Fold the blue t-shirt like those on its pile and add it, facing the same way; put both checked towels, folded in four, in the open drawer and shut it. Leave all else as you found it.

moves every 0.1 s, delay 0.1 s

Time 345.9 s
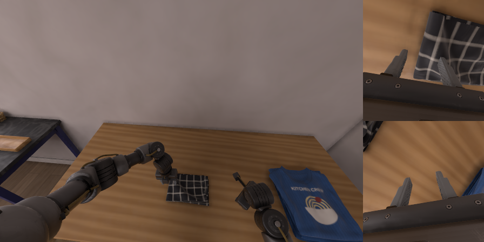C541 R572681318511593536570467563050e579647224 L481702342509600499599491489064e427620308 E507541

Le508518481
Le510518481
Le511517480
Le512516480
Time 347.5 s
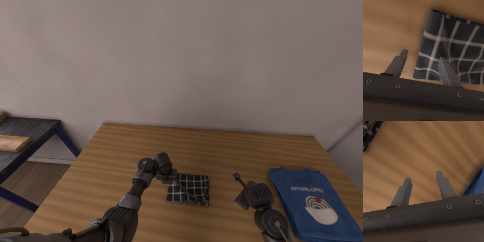C541 R572681318511593536570467563050e579647224 L481702342509600499599491489064e447640278 E507541

hold
L501505500
L501509500
L501511500
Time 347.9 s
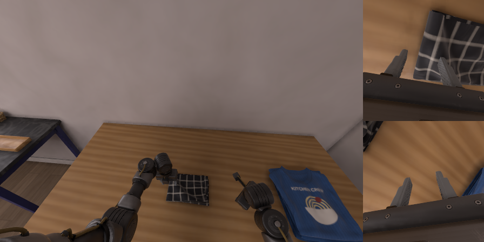C541 R572681318511593536570467563050e579647224 L481705342509600499599491489064e445639279 E507541

L502511500
L502511500
L501510500
L501506499
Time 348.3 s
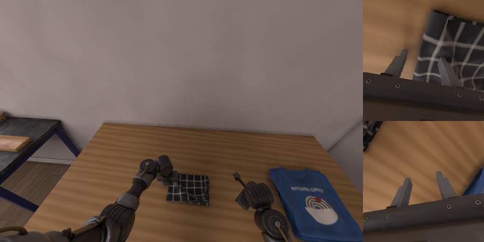C541 R572681318511593536570467563050e579647224 L482709342509600499599491489064e443639280 E507541

hold
hold
L506501499499500500484
L512501498499500500468
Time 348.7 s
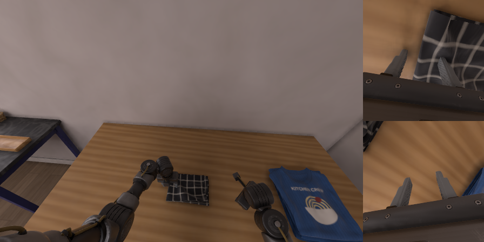C541 R572681318511593536570467563050e579647224 L483710342508600499599492489063e443639281 E507541

L515500498500500499500
L513500499500500499467
L510499500
L506500500500500500490
